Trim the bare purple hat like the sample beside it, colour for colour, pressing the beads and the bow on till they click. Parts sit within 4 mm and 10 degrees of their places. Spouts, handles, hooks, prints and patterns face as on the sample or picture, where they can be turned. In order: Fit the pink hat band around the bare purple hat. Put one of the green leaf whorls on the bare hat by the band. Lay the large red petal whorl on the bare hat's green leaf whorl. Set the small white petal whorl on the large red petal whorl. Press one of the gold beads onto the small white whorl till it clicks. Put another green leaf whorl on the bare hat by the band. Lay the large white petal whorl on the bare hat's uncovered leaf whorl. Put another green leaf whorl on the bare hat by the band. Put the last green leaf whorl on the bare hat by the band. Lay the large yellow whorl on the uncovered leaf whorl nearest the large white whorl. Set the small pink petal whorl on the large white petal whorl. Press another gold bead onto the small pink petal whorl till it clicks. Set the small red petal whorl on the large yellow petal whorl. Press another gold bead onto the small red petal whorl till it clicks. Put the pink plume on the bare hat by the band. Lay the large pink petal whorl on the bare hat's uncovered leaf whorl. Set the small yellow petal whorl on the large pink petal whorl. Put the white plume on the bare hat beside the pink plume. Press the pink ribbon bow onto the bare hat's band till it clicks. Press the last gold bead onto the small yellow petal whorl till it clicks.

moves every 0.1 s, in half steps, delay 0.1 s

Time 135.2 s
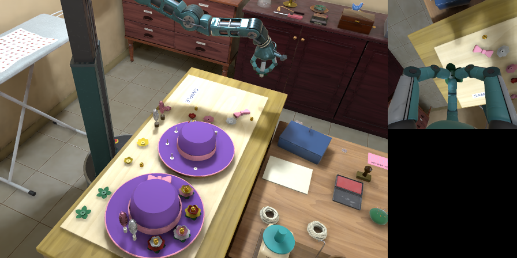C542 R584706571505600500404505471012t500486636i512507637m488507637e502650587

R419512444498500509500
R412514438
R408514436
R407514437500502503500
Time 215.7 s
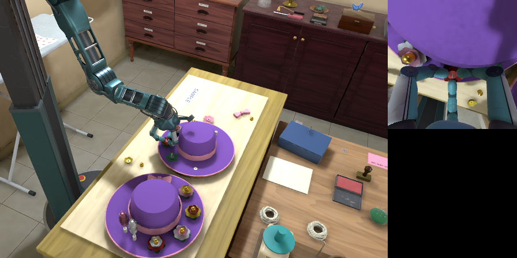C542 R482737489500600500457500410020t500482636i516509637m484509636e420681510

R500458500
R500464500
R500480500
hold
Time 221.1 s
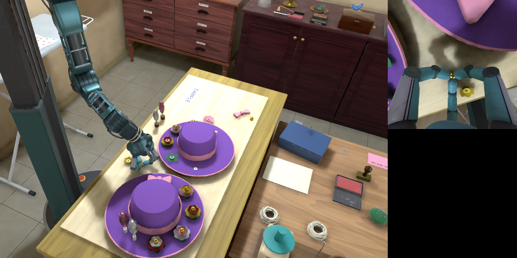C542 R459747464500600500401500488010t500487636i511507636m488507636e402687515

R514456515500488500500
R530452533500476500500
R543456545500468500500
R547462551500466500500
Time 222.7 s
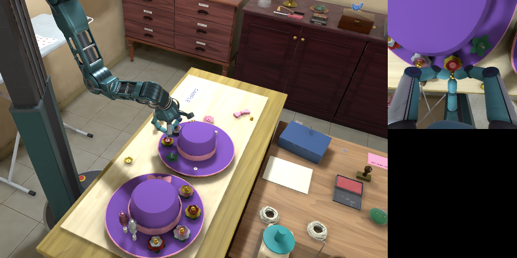C542 R482727489500600500425500434010t500487636i511506636m488507636e415683513

hold
R500516500t500509494i488493490m512492490
R498530499t500514489i482489483m518488483
R498532499t500515489i481489483m519488483
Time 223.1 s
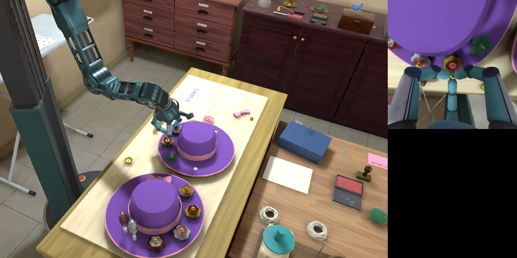C542 R482728489500600500425500434010t500487636i511506636m488507636e415684513

R501524498i481488482m519488482
R500522500t500515488i480488482m520488481
R500518500t500516487i480488480m520487480
R500512500i479487480m521487480
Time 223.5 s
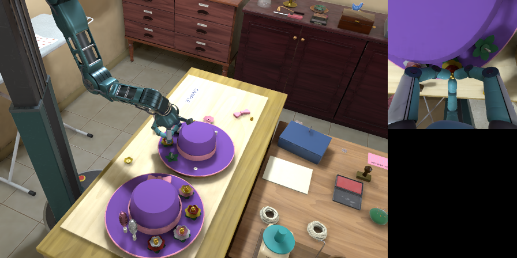C542 R482734489500600500425500434010t500487636i511506636m488507636e414684514

Rm521487479
Rt500517486i478487478m522486478
hold
R500508500t500518485i478486477m523486477
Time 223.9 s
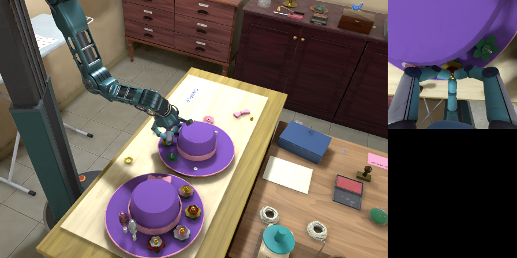C542 R482735489501600500425501434010t500487636i511506636m488507636e414684514

R500514500
R500520500
R499526502
R499532502
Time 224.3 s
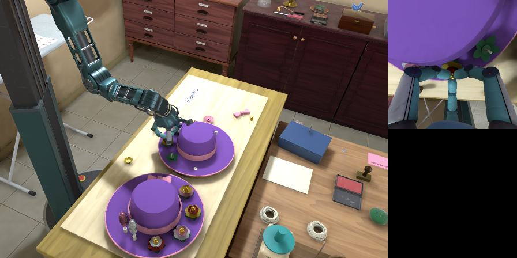C542 R482735489501600500425501434010t500487636i511506636m488507636e414684514

R499538502
R500540500
R500540500
Rt500518487i477487480m523487480
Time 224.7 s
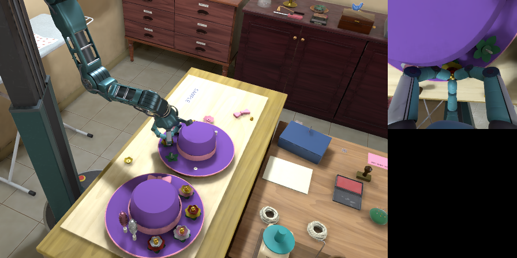C542 R482736489502600500425502434011t500487634i512507634m488507634e414684514

R500538500501500506500
hold
hold
R499530502
R499522502
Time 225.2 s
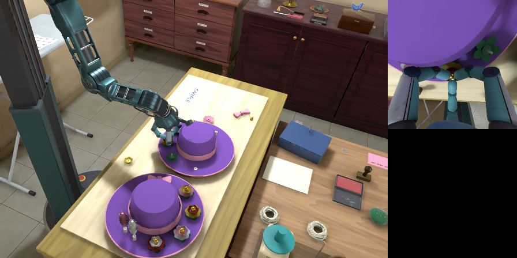C542 R482736489502600500425501434011t500487634i512507634m488507634e414684514

R499514502
R499506502
R499500502
R499494502
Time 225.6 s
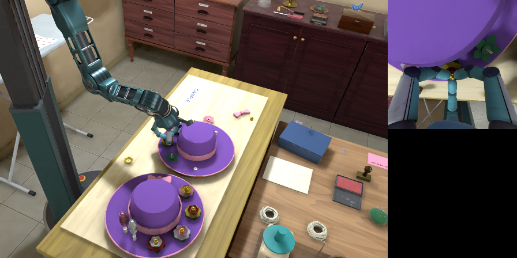C542 R482735489501600500425501434010t500487635i511507635m488507635e414684514

R499494502i477487478m523487478
hold
hold
Rt500510493i487492490m513492490
Rt500500499i499500500m501500500
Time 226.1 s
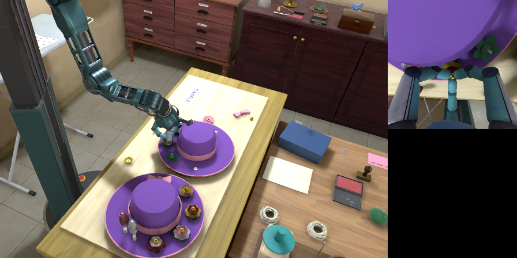C542 R482735489500600500425500434010t500487636i511506636m488507636e414684514

Rt500499500i501500500m499500500
Rt500498500i502501500m498501500
R500498500t500497500i502501499m497502499
Rt500496500i503502500m497502500
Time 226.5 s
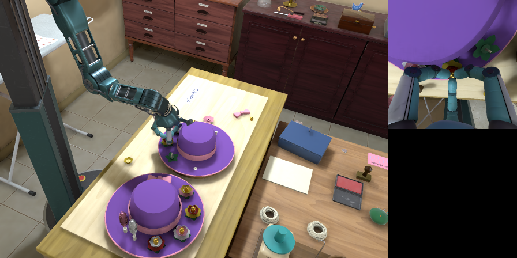C542 R482734489500600500425500434013t500485636i512507636m487507636e414684514

Rt500496500i503502500m497502500
hold
Ri502501500
hold
R499488502
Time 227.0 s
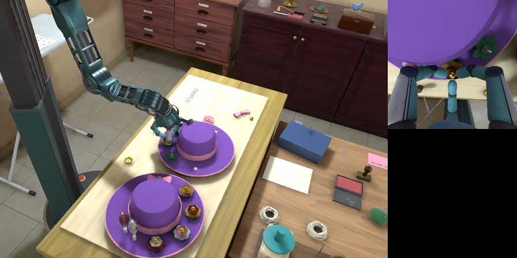C542 R482734489500600500425500434020t500482636i515509636m484509636e414684514

R499468502
R496454522500502500500
R491452556500506500500
R484458584500508500500
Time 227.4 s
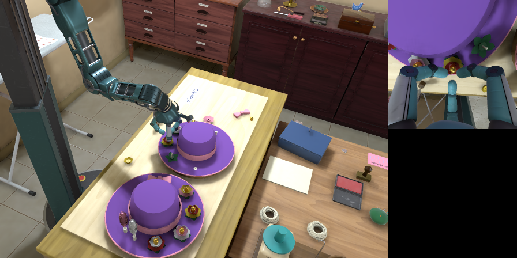C542 R482728490500600500425500434020t500482636i516509636m484509636e414684514

R481468598500508500500
R480476605502508501500
R480478605502508501500
R481480604500506500500
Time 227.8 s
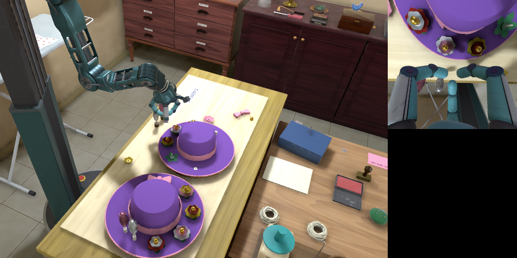C542 R478721510500600500421500439020t500482636i516509636m484509636e407687523

R481480601500504500500
R482490587
R488508562
R493516535
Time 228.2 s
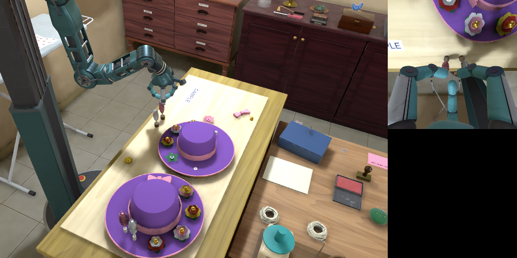C542 R475717532500600499419500441020t500482636i516509636m484509636e401688528

R498512513
hold
hold
hold
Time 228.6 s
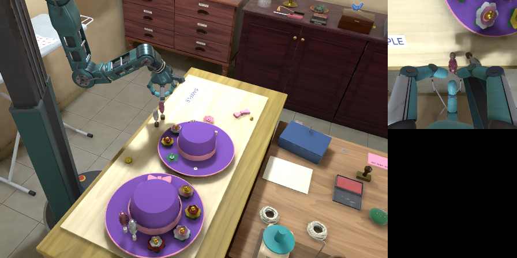C542 R474720536500600499419500441020t500482636i516509636m484509636e399688529

hold
R501522498t500497500i502501500m498501500
R502546497t500496500i503502500m497502500
R500556497
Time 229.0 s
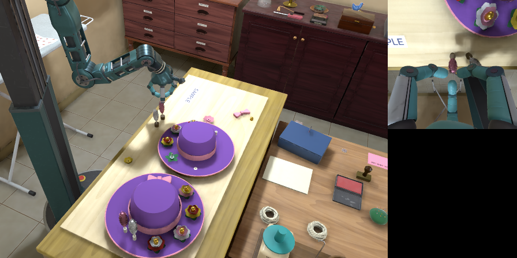C542 R474721536500600500419500441021t500481636i516509636m484509636e398688529

R500554497
R500548500
R500540500
R500524500
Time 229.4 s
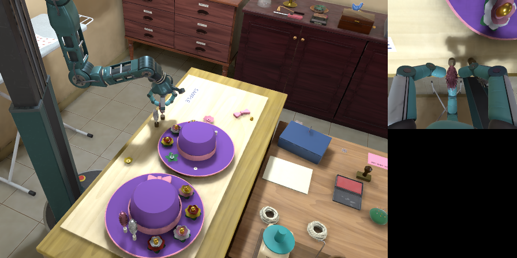C542 R474733536500600500419500441027t500478636i519511637m481511636e395688529

hold
hold
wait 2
Rt500506500i496497500m504498500
hold
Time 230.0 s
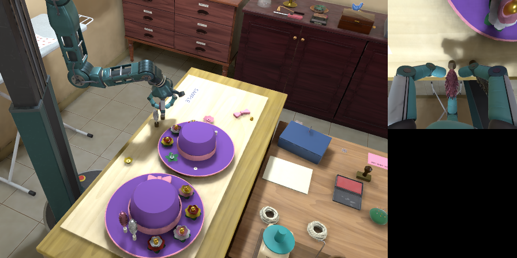C542 R474736536500600500419500441028t500478636i519511637m481511636e395688529

Rm504498500
Rt500504500i495497500m504497500
Rt500503500m504497500
Rt500504500i496497500m504497500
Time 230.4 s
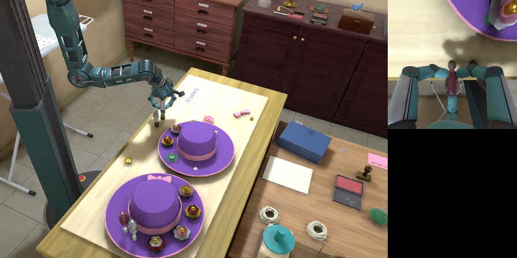C542 R474736536500600500419500441017t500484636i515508637m485509637e395688529

Rt500498500i495497500m500500499
Rt500503497i495497496m505497496
Rt500506495i491495492m510494492
Rt500508495
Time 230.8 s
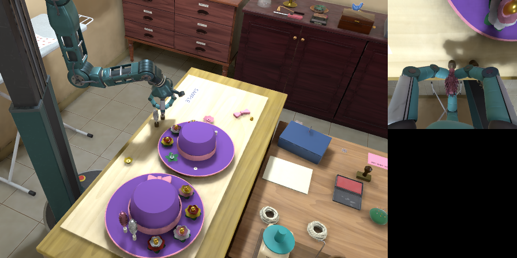C542 R474736536500600500419500441013t500484637i511506637m486508637e395688529

Rt500506496i493496494
Rt500506497i493496495
Rm509495494
hold
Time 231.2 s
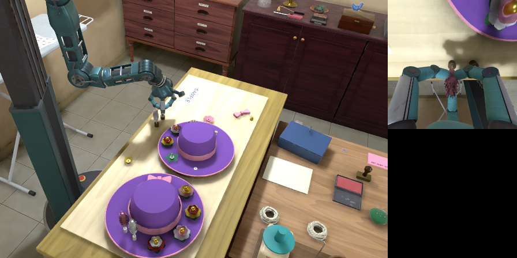C542 R474736536500600500419500441011t500486636i511506636m487507636e395688529

hold
R500478500
R503456500500502500500
R519438492
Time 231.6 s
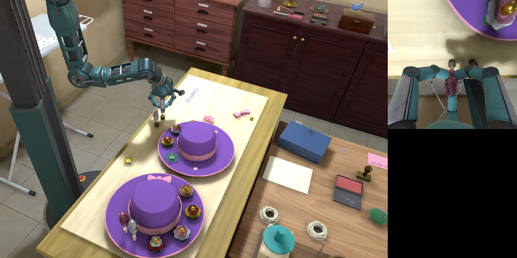C542 R474733536500600500419500441011t500486636i511506636m487507636e395688529

R540432480500502500500
R567446468502504501500
R587466461502506501500
R595476457
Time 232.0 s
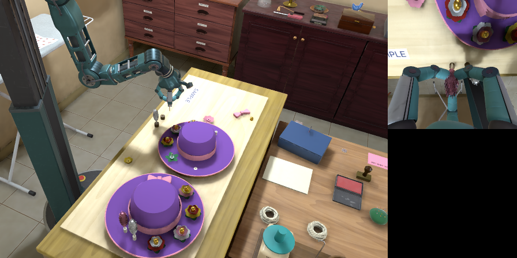C542 R484720531500600500417500444011t500486636i511506636m487507636e406687528

R597478455
R594478456498502499500t500506496i493495494m509494494
R595480457t500507495i491495493m510493492
R597490455t500508495i490494492m511492492
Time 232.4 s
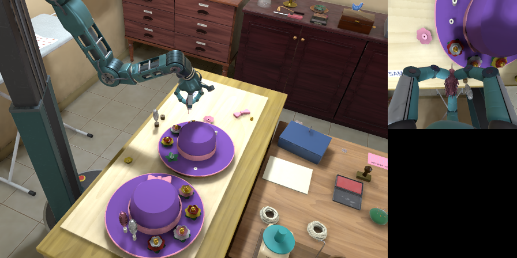C542 R508715520500600500416500445011t500486635i511506636m487507636e431678522

R597498455500498500500m512492491
R594504456501496498500m512492491
R590508458500496497500m512492491
R566518470m512492492
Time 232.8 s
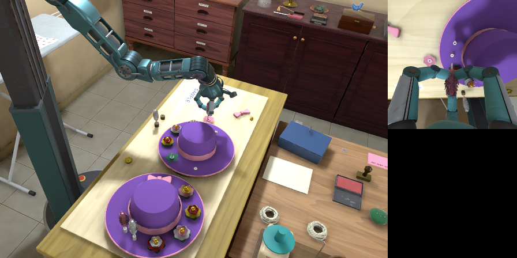C542 R525716511499600501417500444011t500486635i511506636m487507636e445668517

R539526482m512491492
R515520494m511491491
Rm511491491
Rt500507496i491495493m510492492
